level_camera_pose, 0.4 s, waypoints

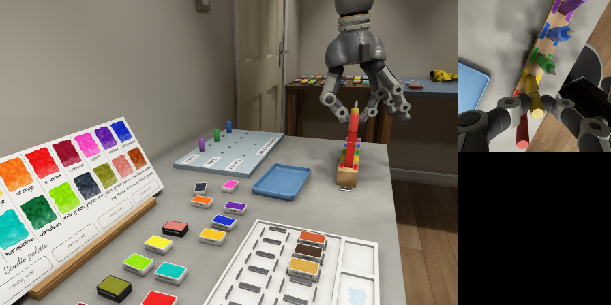R 267 166 666, 10 100 0, 100 -10 -3, 9, tips 0 -16 174, 30 94 176, 0 16 177, -30 94 176. Base. Camera 302, -1 34 94, 100 4 0
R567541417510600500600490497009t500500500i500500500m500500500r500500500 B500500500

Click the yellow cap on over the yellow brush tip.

R567541417509600500600491497000t500499500m500501500 B500500499
